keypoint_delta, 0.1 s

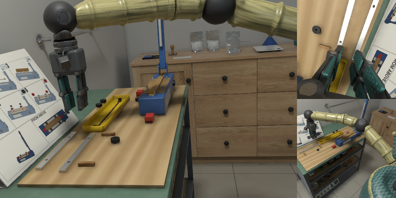R -227 233 841, 1 100 0, -99 1 16, 26. Base. Camera 353, -3 28 96, 100 10 0

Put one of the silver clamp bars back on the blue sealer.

R471518459497501502497500502 B500500500
